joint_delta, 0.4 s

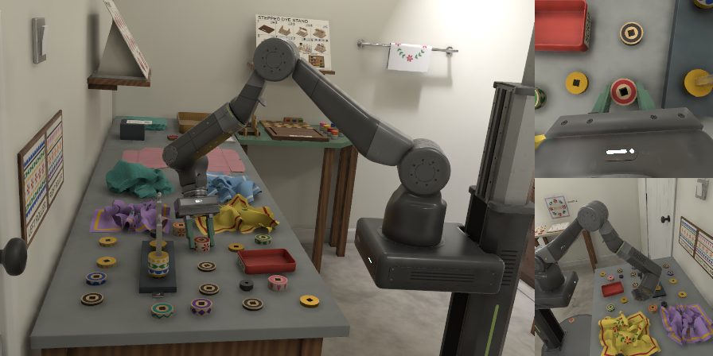R joints 13 66 64 28 72 41, 582 -80 17, -20 51 -84, 93 36 0, 43. Torso joints 482. Base. Camera 530 1231 592, -8 -96 -28, -100 6 8

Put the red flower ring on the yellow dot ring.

R496455509499529524490 B500500500
